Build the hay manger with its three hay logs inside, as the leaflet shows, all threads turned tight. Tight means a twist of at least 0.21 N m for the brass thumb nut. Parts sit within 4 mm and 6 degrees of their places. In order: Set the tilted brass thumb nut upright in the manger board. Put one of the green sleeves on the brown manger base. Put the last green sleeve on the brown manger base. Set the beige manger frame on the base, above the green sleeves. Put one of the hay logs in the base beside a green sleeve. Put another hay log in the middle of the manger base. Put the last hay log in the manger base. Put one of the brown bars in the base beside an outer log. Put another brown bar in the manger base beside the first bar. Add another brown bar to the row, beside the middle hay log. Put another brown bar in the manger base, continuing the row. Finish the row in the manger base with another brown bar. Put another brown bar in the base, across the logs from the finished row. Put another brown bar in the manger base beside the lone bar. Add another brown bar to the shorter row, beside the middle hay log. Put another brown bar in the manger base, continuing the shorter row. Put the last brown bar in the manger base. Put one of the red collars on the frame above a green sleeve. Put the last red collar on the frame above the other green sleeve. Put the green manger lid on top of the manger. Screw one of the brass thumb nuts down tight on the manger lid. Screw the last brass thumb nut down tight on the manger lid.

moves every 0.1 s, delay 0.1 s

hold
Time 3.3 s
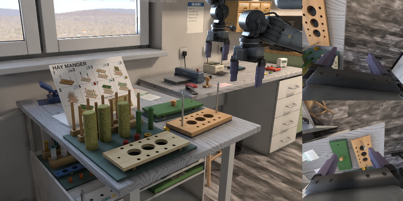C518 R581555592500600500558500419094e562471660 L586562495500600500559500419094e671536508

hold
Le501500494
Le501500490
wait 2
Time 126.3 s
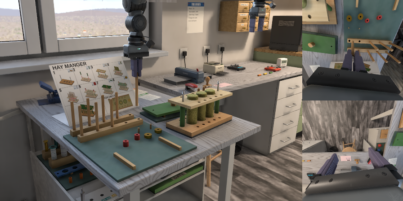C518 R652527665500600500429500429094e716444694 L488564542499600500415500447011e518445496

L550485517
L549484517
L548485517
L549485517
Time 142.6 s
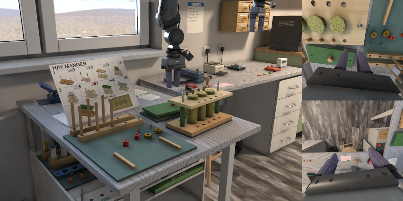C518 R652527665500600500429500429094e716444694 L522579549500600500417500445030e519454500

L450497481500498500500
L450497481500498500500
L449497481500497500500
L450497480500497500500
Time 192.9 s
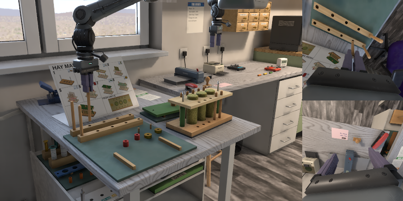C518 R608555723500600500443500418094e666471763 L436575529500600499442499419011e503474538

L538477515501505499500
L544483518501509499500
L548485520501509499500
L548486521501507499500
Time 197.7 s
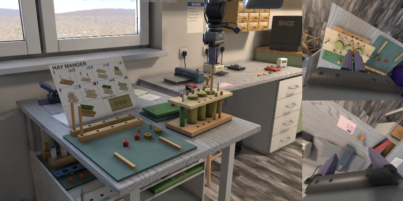C518 R606555736500600500475500403094e647471793 L566552544500600499442500419011e619450506

hold
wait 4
L501506500
L501512500
L501512501
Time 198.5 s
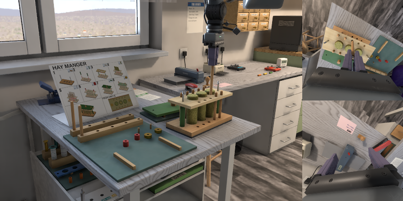C518 R606555736500600500475500403094e647471793 L566553544500600499442500419011e618450506

L501509501
L500508500
L500508500
L500512500
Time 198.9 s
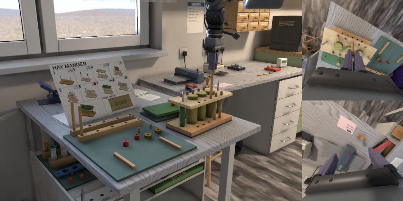C518 R606555736500600500475500403094e647471793 L566559544500600499442500419011e616451506

L500518500
L500527500
L500534499
L501537500
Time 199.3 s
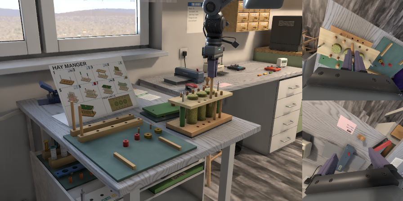C518 R606555736500600500475500403094e647471793 L566568544501600499442500419011e612453506

L501535500
L500528500
L500521499
L500515499
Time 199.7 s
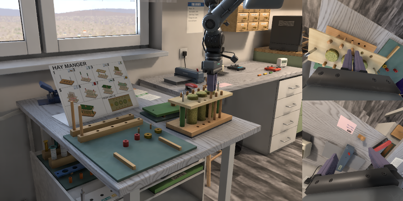C518 R606555736500600500475500403094e647471793 L566582544501600499442500419011e603458508

L501511500
L500510500
L500511500
L500509500
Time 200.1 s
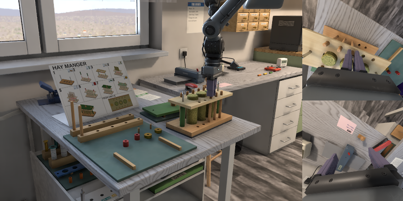C518 R606555736500600500475500403094e647471793 L566588544500600499442500419011e600461509

L500506500
L500503500
hold
hold
L500500500
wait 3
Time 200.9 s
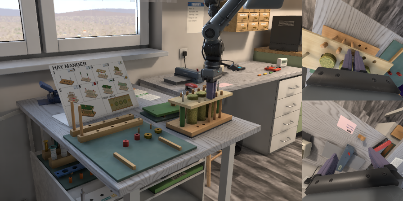C518 R606555736500600500475500403094e647471793 L566590544500600499442500419011e599462509

L500500500500500500510
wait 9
L501500500
hold
hold
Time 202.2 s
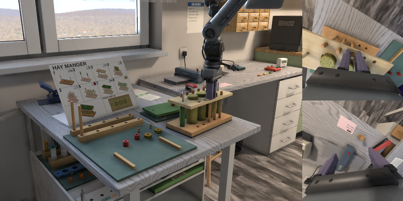C518 R606555736500600500475500403094e647471793 L566590544500600499442500419021e599462509

hold
L500490500
L499481498
L495478493
L492481488500499500509
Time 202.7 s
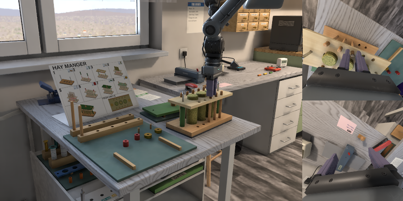C518 R606555736500600500475500403094e647471793 L566586543500600499442500419021e601460508

L490488485500495500500
L489495483500491499500
L482499473500487500500
L474500461500484500500
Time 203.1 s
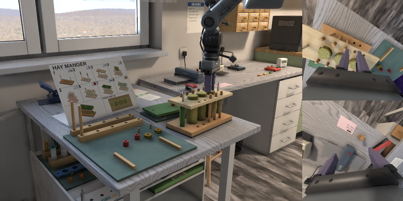C518 R606555736500600500475500403094e647471793 L562580537501600499448500415030e604457507

L471499455500482500500
L471499455500482500500
L471500455500483500500
L471500456499483501500
